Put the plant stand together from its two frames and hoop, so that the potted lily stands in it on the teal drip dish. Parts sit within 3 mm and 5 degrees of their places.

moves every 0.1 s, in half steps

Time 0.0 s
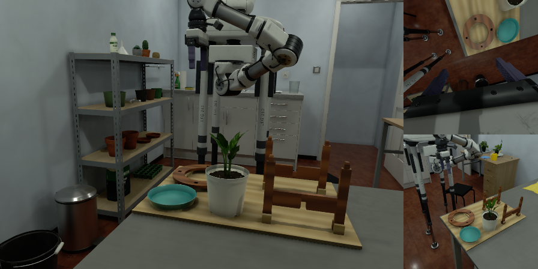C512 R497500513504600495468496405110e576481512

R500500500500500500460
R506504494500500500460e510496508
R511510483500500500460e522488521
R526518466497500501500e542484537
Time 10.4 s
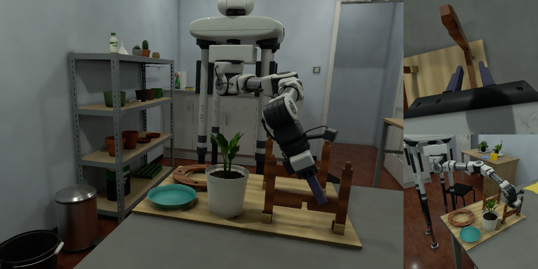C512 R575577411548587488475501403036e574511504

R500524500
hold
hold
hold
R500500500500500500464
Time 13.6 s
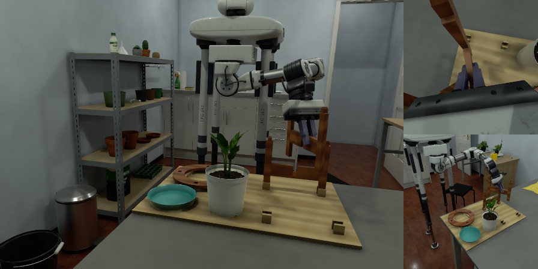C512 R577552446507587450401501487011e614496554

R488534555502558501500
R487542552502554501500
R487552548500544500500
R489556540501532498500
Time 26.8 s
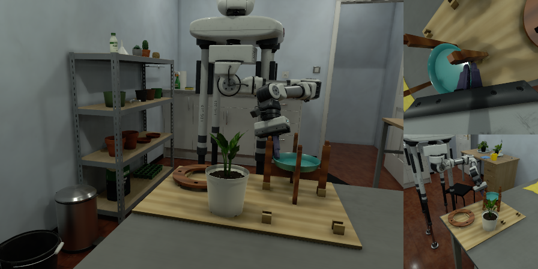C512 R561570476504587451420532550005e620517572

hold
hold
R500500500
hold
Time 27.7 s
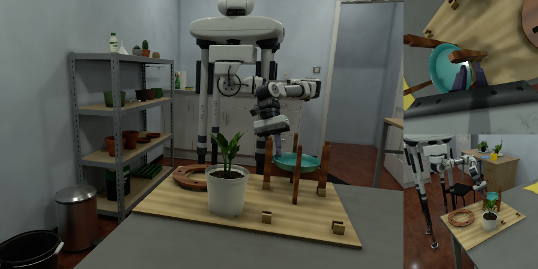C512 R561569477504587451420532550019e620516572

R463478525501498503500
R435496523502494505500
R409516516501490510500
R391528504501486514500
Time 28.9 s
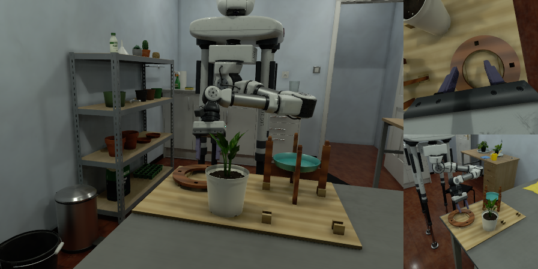C512 R503576486494589455403506525059e596531524

R394520540503484515500
R409522537501488510500
R425520532502494505500
R449518522
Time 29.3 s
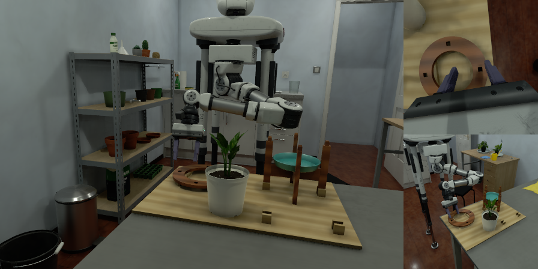C512 R486579492491589456401499517062e580538511

R468516512
R486512504
hold
hold
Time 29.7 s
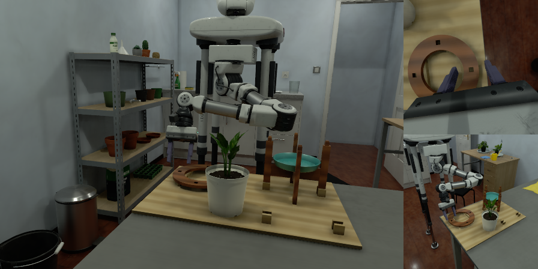C512 R480582495491590456401498516062e575540509

hold
R502510501
R504524500498500499500
R505536496
R502540492
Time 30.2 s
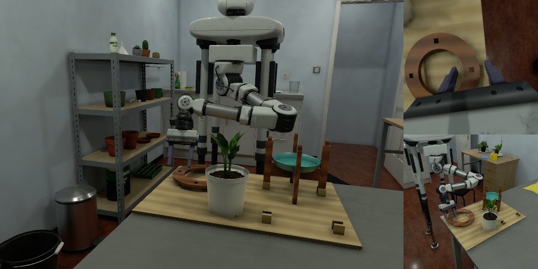C512 R481586495491589456401499517062e576541510

R500536491
R499526493
R500512496
hold
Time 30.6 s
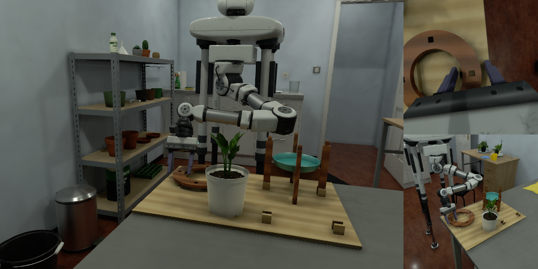C512 R481591493491589456401499516062e576543511

hold
R500500500500502500460
R500500500500500500460
R500500500500500500460
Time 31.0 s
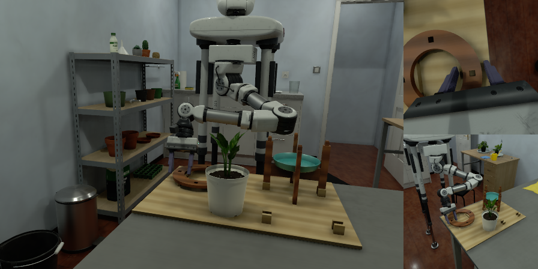C512 R481591493491589456401499517051e577543511

R497500501500500500460
R500500500500500500460
R500500500500500500490
R500500500500500500490
R500500500500500500490
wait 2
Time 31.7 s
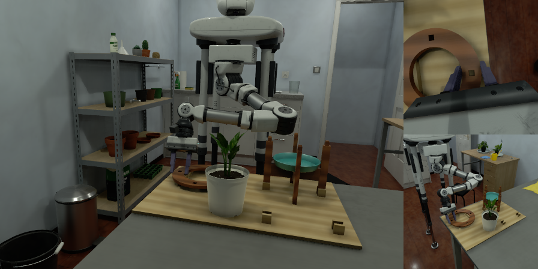C512 R481591493491589456401498517042e577543511

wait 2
R500488500
R502472501
R507446499
R514426496
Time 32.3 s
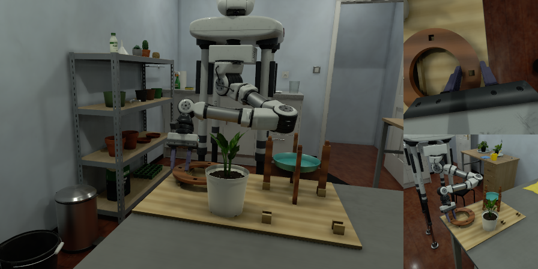C512 R481586493491589456401498517042e577541510

R523408492
R531398490e524436497
R538394489e538412502
R545396488
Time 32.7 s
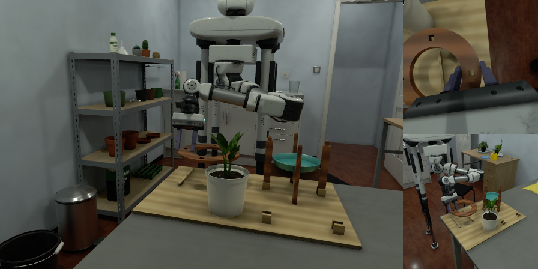C512 R487567491491589456401498516042e582529510

R551400487e548418524
R557406483
R569414479
R579426477
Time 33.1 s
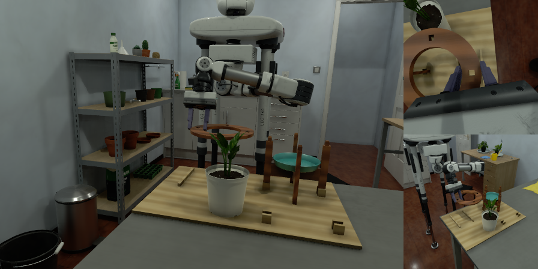C512 R499548488491589456401498517042e592516517

R590442474
R598458472
R605478471
R608492470e565508593
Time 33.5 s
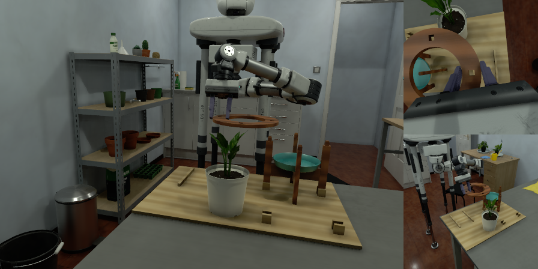C512 R517539483491589456401498517042e605518531

R610506469e555508594
R610512469499500497500e547520590
R608516470e535534581
R601518474e524534568
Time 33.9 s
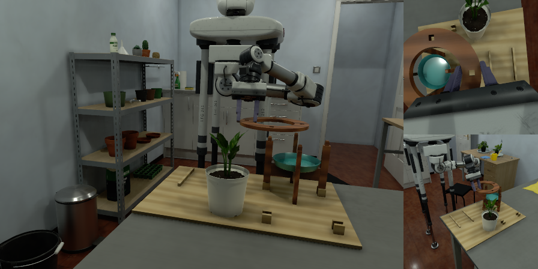C512 R539541476491589456402498517042e614522550

R589516476e517526555
R572516481e513520543
R551514487e507514529
R532514492e502510517
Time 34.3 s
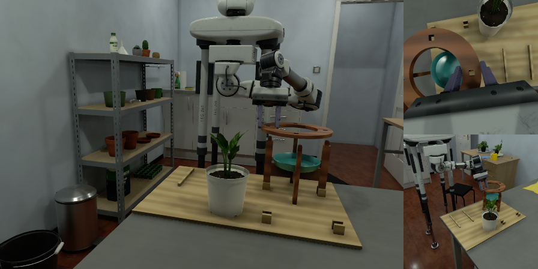C512 R554545472491589456401498517042e617527559

R514508496e501504507
hold
hold
hold
hold
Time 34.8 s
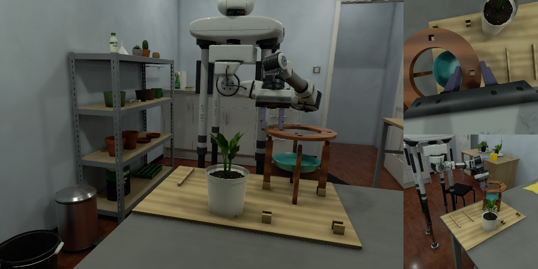C512 R556546472491589456401499517042e617528560

R498504499500498500500
R497508496500496500500
R495512493500494500500
R496512491500494500500
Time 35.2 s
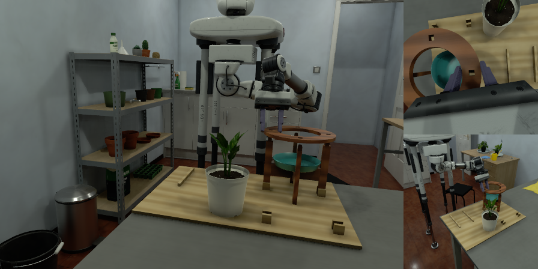C512 R555548471492589456401498514042e617528559

R498514495
R499514497
R500514500499498497500
R500514500
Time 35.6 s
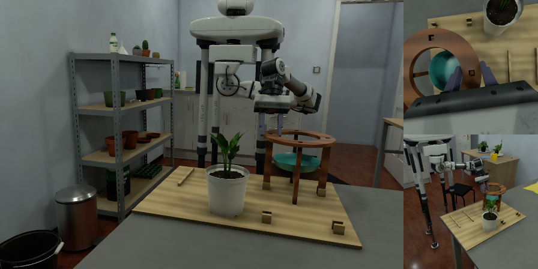C512 R555550470493589456401498513042e616530559

R500514500
R500514500
R500514500
R500512500
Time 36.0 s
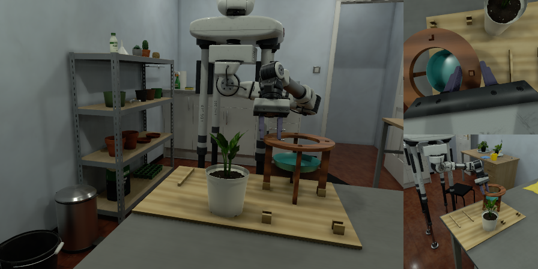C512 R555554470493589455401499512042e616532559

hold
hold
R500500500
hold
hold
hold
R500500500500500500516
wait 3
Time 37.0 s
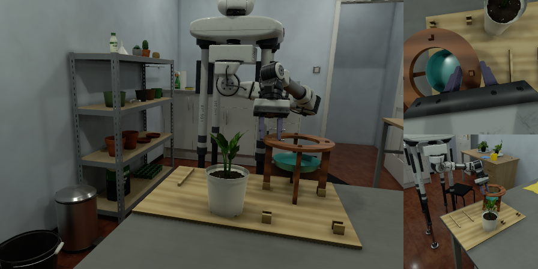C512 R555554470493589455401498512042e616532560

hold
hold
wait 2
R500490504
R499478506
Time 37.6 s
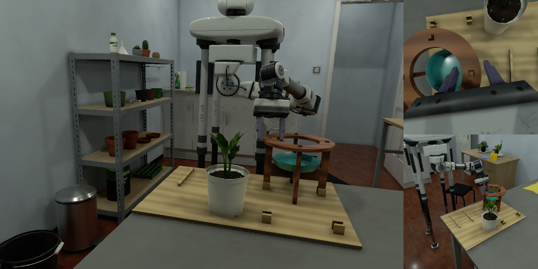C512 R555553470493589455401498512058e616532560

R488464500
R473460487498500499500
R447468468493496496500
R425486454486494492500
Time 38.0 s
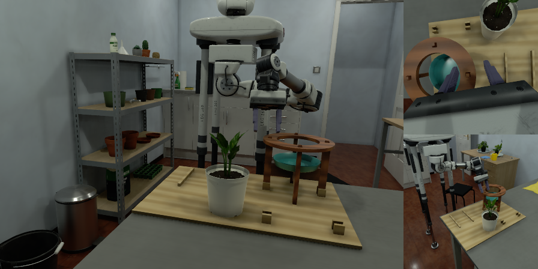C512 R551547469494589455401499512058e615527553

R408506452481492489500
R405522457477490487462
R406534464477490487500
R405538466477490487500
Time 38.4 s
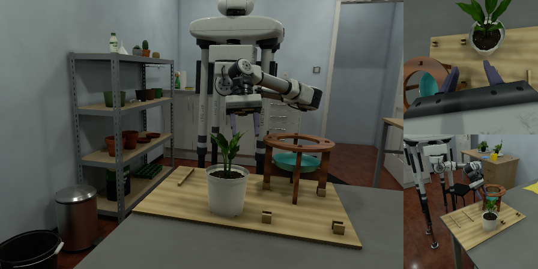C512 R531550460505581442401509504050e606524535

R405538466477490487500
R405534461475490488500
R410526453476492489500
R416516445478492490500
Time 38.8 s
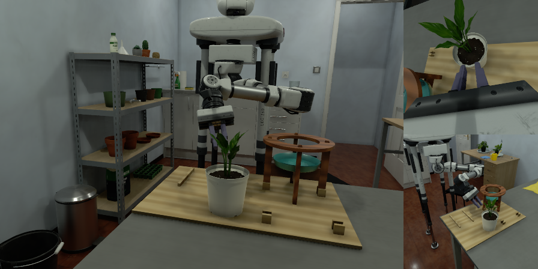C512 R515556453514572432401516497020e591524516

R432508444483494493500
R448504449
R470504459496500498500
R485504469498500499500
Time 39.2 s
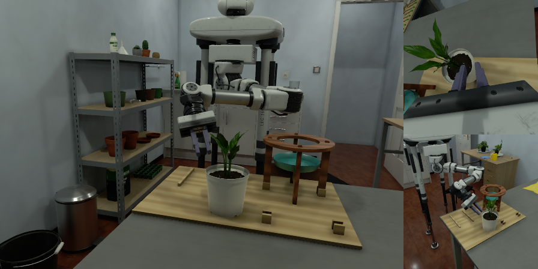C512 R502558441520564426402520491020e578524507

R495504484
hold
hold
hold
R503510495
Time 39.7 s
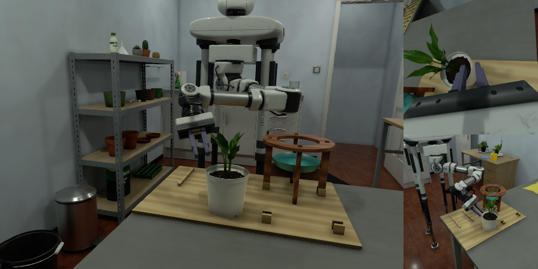C512 R501558439520564426403521491020e577524506

R507520488
R512532479499500497500
R515540472
R514540471
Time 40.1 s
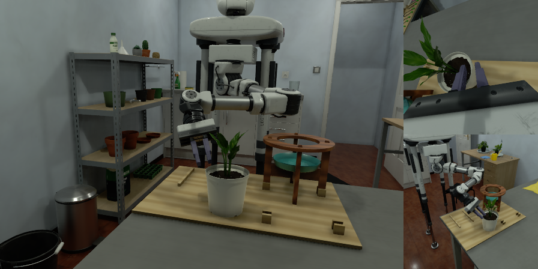C512 R503564436521563425403522491020e577526507

R513536473
R509524480
R507518488
R501510494
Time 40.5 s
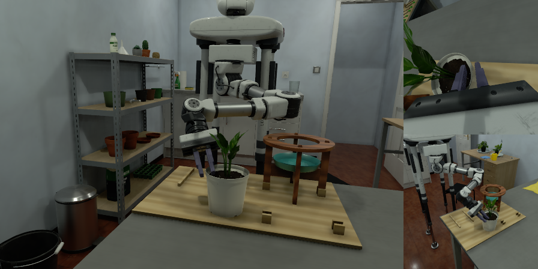C512 R505570431521563425403522491020e578528507

hold
hold
R500500500500500500480
hold
hold
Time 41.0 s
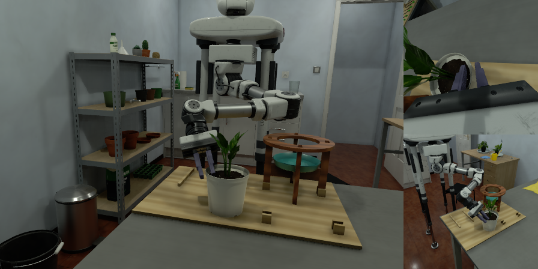C512 R505570431521563425403522491018e577529507

hold
R500500500
hold
hold
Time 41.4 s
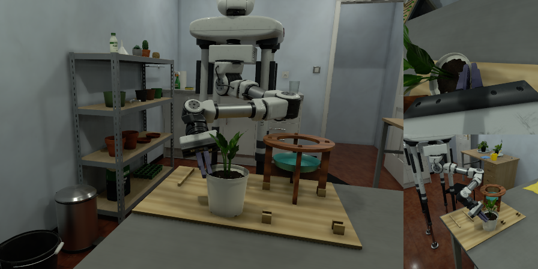C512 R505570431520563425403521491006e578529507

hold
R502490501
R502476501
R504454502
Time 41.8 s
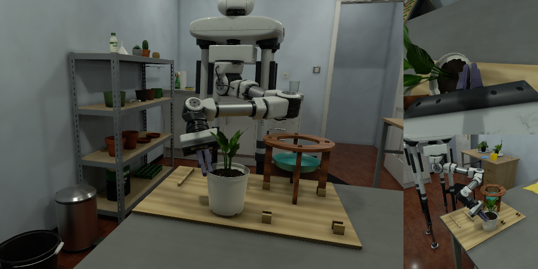C512 R505568431520564426403521491006e578528507

R506438506
R513416509497502496500
R520404513
R527396517
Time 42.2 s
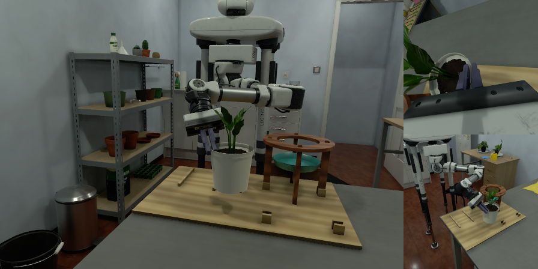C512 R508552433520563425403521492006e581521508

R532398520
R538400523
R543402526
R552408531
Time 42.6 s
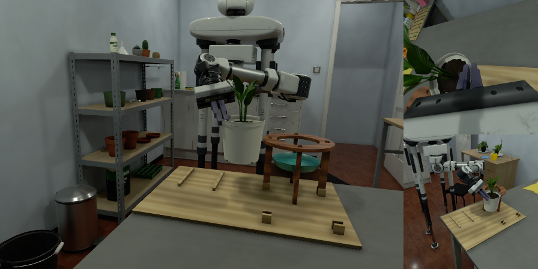C512 R516532437520563425403521492006e587512512

R559416535e546458541
R569426540
R575436546
R582452550
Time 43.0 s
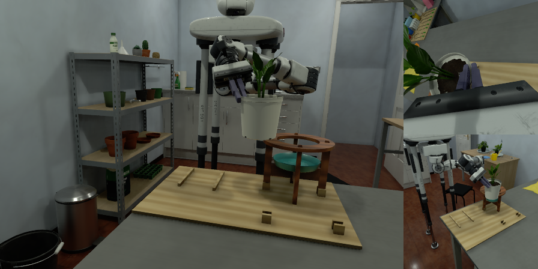C512 R530519446520563425403521492006e597506522

R587466553
R592484553
R594496554
R589510554
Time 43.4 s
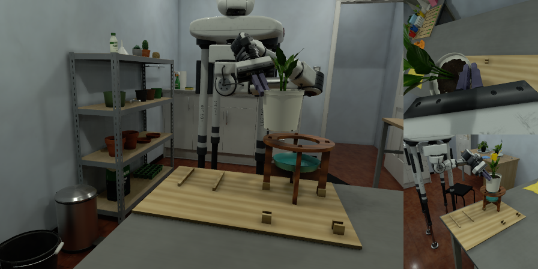C512 R547516456520563425403521492006e609509539

R586518552
R572522544
R559524535
R536522522
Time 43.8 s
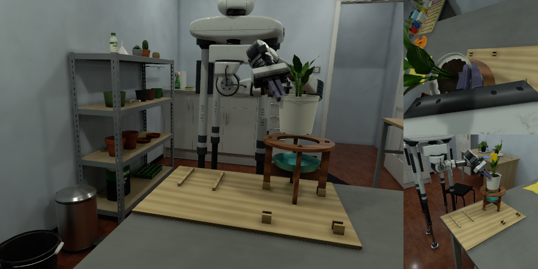C512 R561521464520563425403521492006e617517556

R522518514
R508508507
hold
hold
R500508500
